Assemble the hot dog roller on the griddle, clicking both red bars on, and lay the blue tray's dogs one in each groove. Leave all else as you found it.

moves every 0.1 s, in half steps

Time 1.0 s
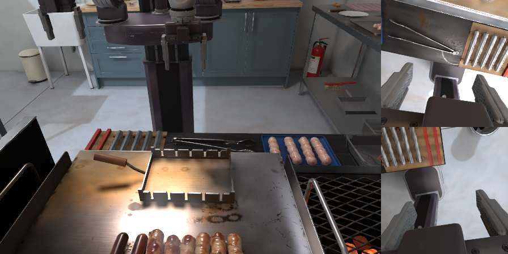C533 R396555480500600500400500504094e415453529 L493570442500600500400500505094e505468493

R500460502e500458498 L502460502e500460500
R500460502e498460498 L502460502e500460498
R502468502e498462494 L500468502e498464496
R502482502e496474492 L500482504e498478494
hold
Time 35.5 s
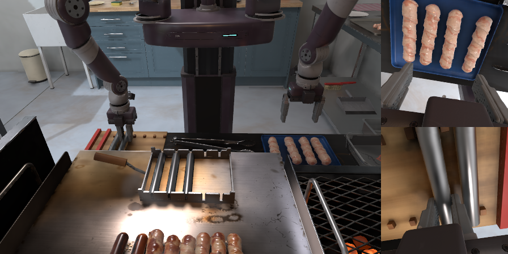C533 R433648463500600500400499509023e418526447 L587623444500600500400500508094e594497434

R502432500
R502414500
R506404496
R514400490
R526402478
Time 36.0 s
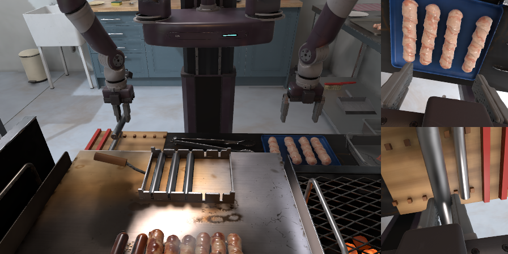C533 R435624461499600500400499509023e421503446 L587623444500600500400500508094e594497434

R537408467500500498500
R551424451
R561442441
R569462433
R573476429
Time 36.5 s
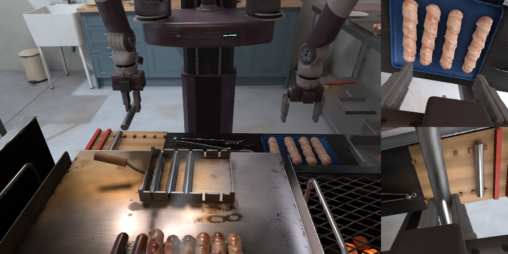C533 R450608446499600501400499509023e445483439 L588623444500600500400500508094e594497434

R575488427
R575496427
R577500427
R575500427
R575502425
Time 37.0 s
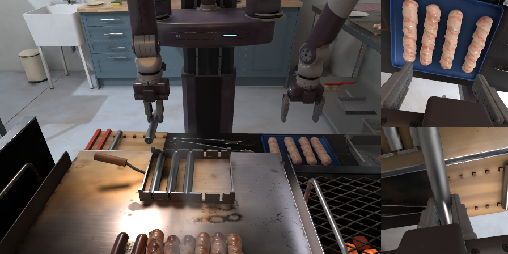C533 R471607426500600501400500509023e469481434 L588623444500600500400500508094e594497434

R575504425
R575506427
R577508427
R579510425
R577512427
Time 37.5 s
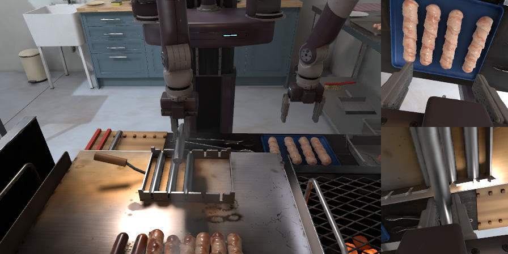C533 R491610406500600501400500509023e484487430 L588623444500600500400500508094e594497434

R571514431
R565514439
R549512455
R530506470
R514502486
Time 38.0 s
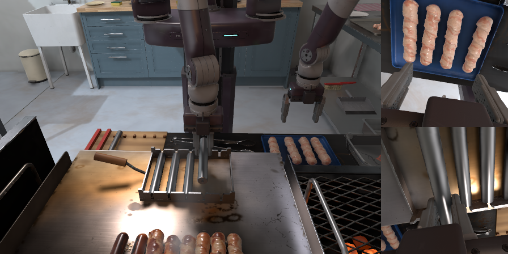C533 R504613394500600501400500509023e492496427 L588623444500600500400500508094e594497434

R504500498
hold
hold
R500510498
R500522496
R498526498
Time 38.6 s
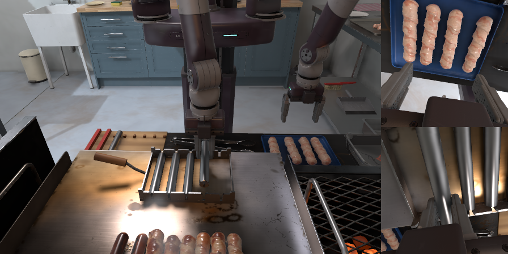C533 R504616393500600501400500509023e492499426 L588623444500600500400500508094e594497434

R498526500
R498528502
R498532502
R498530502
R498526504
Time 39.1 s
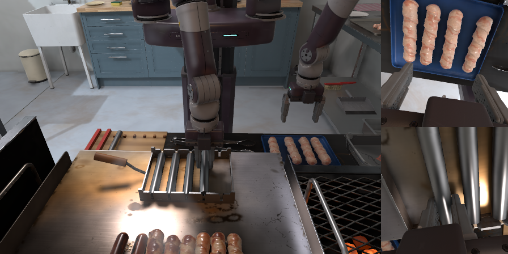C533 R504624393500600500400500509023e493506425 L588623444500600500400500508094e594497434

R500514502
hold
hold
R498500502500500500510
R498500502500500500507
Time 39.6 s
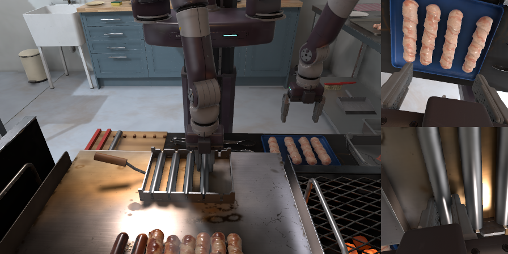C533 R504626393500600500400500509029e493508425 L588623444500600500400500508094e594497434

hold
hold
R498494502
R498476502
R496456504
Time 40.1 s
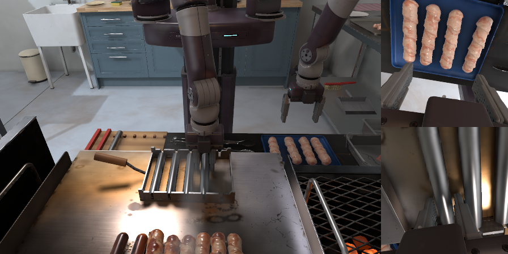C533 R504624393500600500400500509030e493506425 L588623444500600500400500508094e594497434

R482438516
R462430529
R437446545
R419470559
R411488567
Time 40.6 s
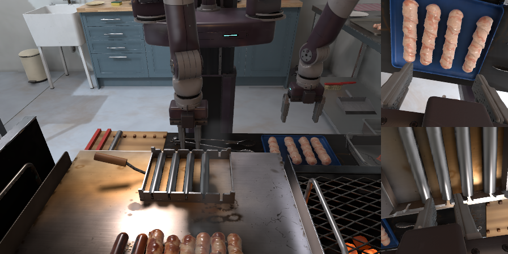C533 R493611401501600500400501509030e485490429 L588623444500600500400500508094e594497434

R409496569
R409498569
R409498569
R409498571
R409500571
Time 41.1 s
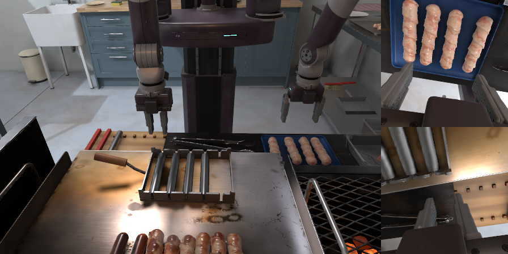C533 R469610419500600500400500509030e468485431 L588623444500600500400500508094e594497434

R409500571
R409500569500500500500
R411500569
R411502569
R413508571
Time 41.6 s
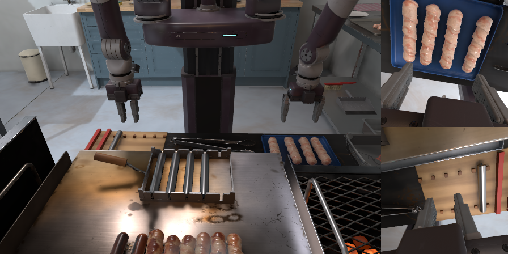C533 R445611437501600500400501509030e445484437 L588623444500600500400500508094e594497434

R417518571
R425534571
R433550571
R449568567
R465582561
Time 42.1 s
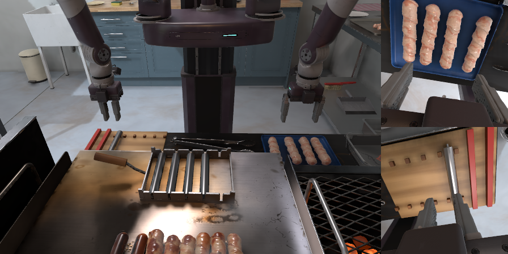C533 R426621454501600500400501509030e420495448 L587623444500600500400500508094e594497434

R481586552
R493584544e452596515
R499566532e462578505
R502544520e480550504
R502520510e494524502
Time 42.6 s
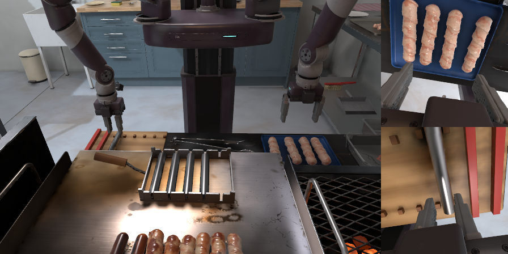C533 R424640464500600500400500509030e409516453 L587623444500600500400500508094e594497434

Re500506502
hold
hold
hold
hold
R498512500
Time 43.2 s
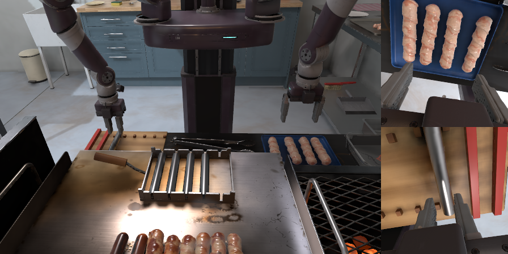C533 R424641464500600500400500509030e409517453 L587623444500600500400500508094e593497434

R496524498
R498532498
R498532500
R500528500
R500520500
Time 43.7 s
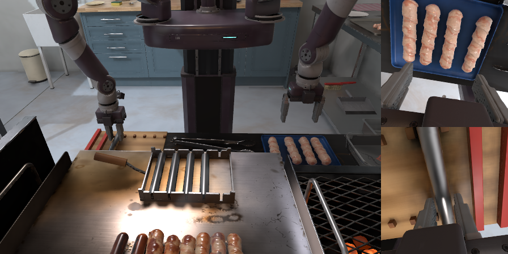C533 R423649464500600500400500509030e409525453 L587623444500600500400500508094e593497434

R500510502
hold
hold
hold
R500498500500500500470
hold
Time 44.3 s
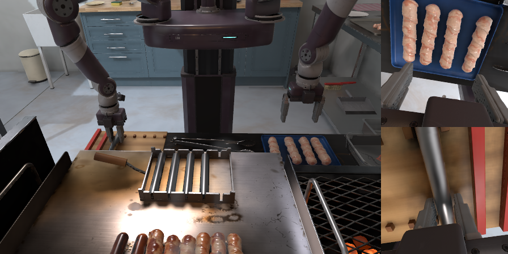C533 R423650464500600500400500509023e409526453 L587623444500600500400500508094e593497434

hold
hold
R502488502
R500468502
R500444502
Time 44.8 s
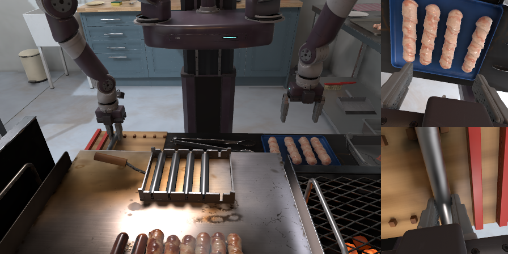C533 R423646464499600500400499509023e409523453 L587623444500600500400500508094e593497434

R502420500
R506404498
R512396494
R524396484
R540402473
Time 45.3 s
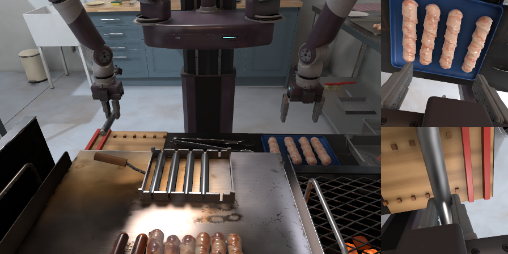C533 R426620461499600500400499509023e415498452 L587623444500600500400500508094e593497434

R555418459
R569438449
R579456441
R583474437
R585486435
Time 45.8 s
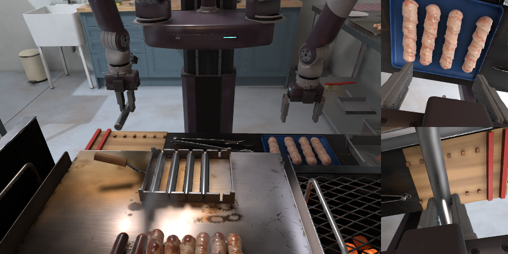C533 R446608446499600501400499509023e441482440 L588623444500600500400500508094e593497434

R587494435
R587498433
R587500433
R587500433
R587500433
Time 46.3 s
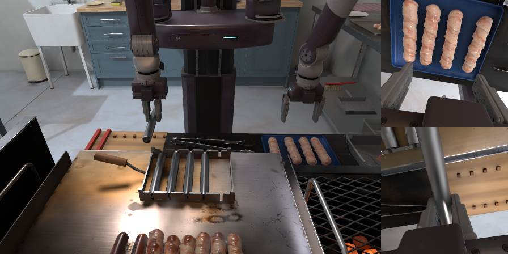C533 R470607428500600501400500509023e467481434 L588623444500600500400500508094e593497434

R585502433
R585504433
R587504431
R589506431
R589510433
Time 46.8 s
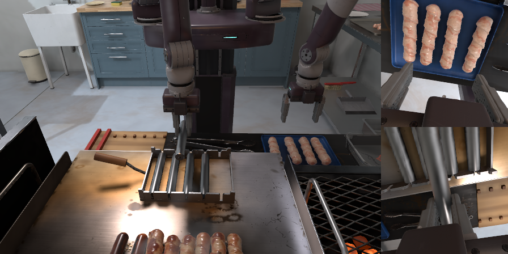C533 R492609410499600501400499509023e485485432 L588623444500600500400500508094e593497434

R589512433
R585514435
R579514439
R565512451
R547508465
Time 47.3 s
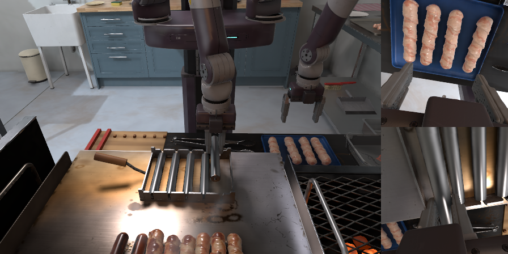C533 R512613394500600501400499509023e497496429 L588623444500600500400500508094e593497434

R528504480
R510500494
hold
hold
R498510500
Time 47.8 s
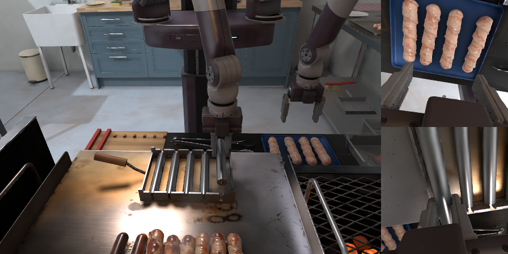C533 R515613392500600500400500509023e498499429 L588623444500600500400500508094e593497434

R498522498
R498526498
R498526502
R498528502498500500500
R498532502
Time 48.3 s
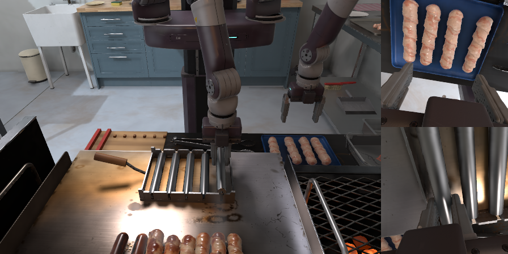C533 R515621392500600500400500509023e499505427 L588623444500600500400500508094e593497434

R498530502
R498526502
R498514504
hold
hold
hold
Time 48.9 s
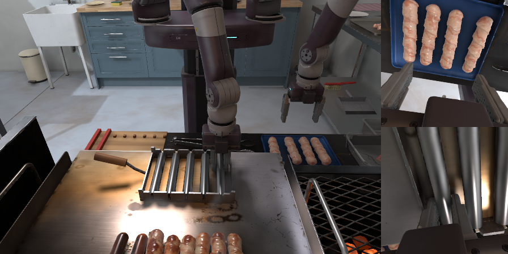C533 R515626392500600500400500509023e499510427 L588623444500600500400500508094e593497434

R498500502500500500510
R498500502500500500507
hold
hold
R500494502
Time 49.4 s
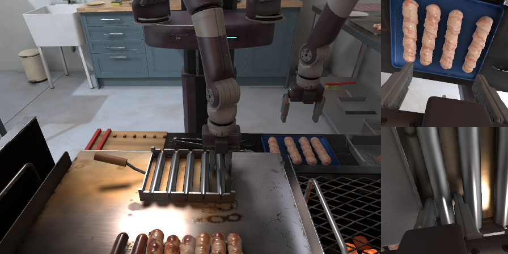C533 R515626392500600500400500509030e499510426 L588623444500600500400500508094e593497434

R500476502
R496456502
R478436510
R456430521
R429446535
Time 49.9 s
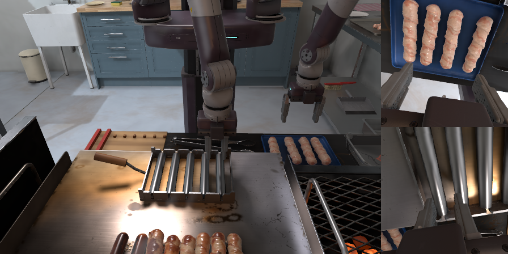C533 R511614394500600499400500509030e496498428 L588623444500600500400500508094e593497434

R409470545
R399486550
R397496550
R397498550
R399498550
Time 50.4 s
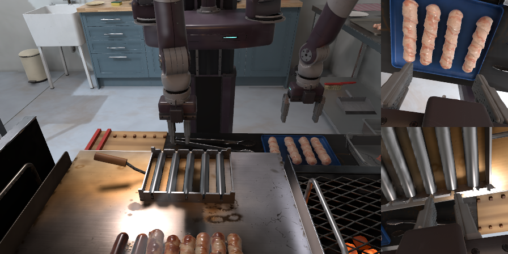C533 R485610406500600499400500509030e480488430 L588623444500600500400500508094e593497434

R397498550
R397500552
R397500550
R397500550
R397498550
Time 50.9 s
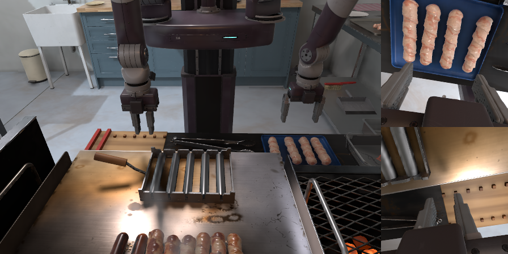C533 R459610419500600500400500509030e460485431 L588623444500600500400500508094e594497434

R399500550
R399498546
R397498546
R397500546500502500500
R399508548
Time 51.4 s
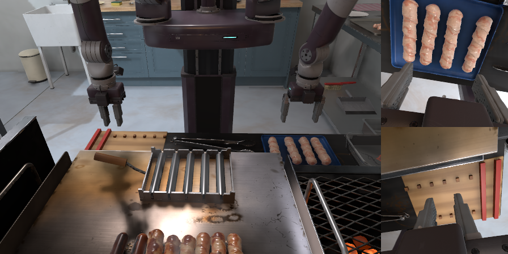C533 R432611433500600499400500509030e435485439 L588623444500600500400500508094e594497434

R405522551
R413538553502500502504
R429558555
R447572555500500502500
R467580549
